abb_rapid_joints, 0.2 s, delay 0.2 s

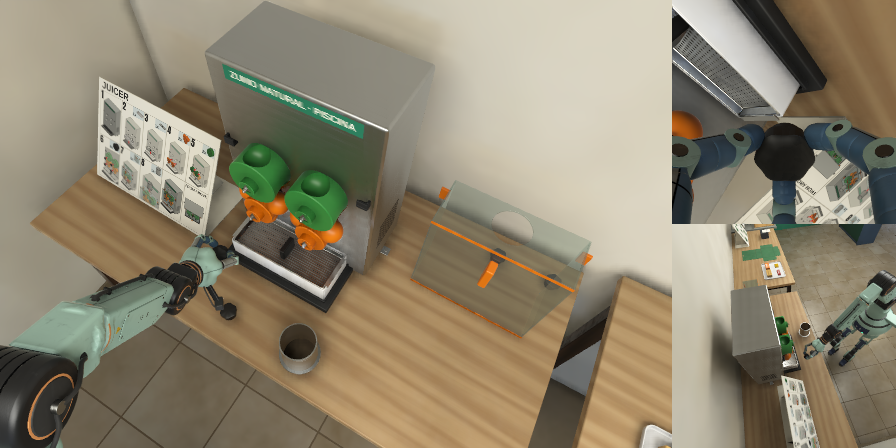R joints 4 29 102 12 -7 -108, 649 -59 140, 70 -9 -71, 1 99 -11, 33, tips 0 -24 146, 22 12 146, -21 12 146. Torso joints 198. Base. Camera 162 -371 1095, 53 4 -84, 10 -99 2
MoveAbsJ [4.3,29.4,102.2,11.7,-7.2,-108.3], vmax, fine, tool0;
g_MoveTo 33.3;
Set_thumb [0.0,-24.2,146.1];
Set_index [21.5,12.5,146.4];
Set_middle [-21.4,12.5,146.4];
Set_torso [198.5];
Set_base [0.0,0.0,0.0];

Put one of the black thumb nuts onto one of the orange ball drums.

MoveAbsJ [3.2,29.1,108.2,17.4,-24.8,-124.6], vmax, fine, tool0;
g_MoveTo 18.6;
Set_thumb [0.0,-5.2,137.1];
Set_index [-2.5,-1.5,132.4];
Set_middle [3.6,-2.5,131.4];
Set_base [-0.1,0.0,0.0];
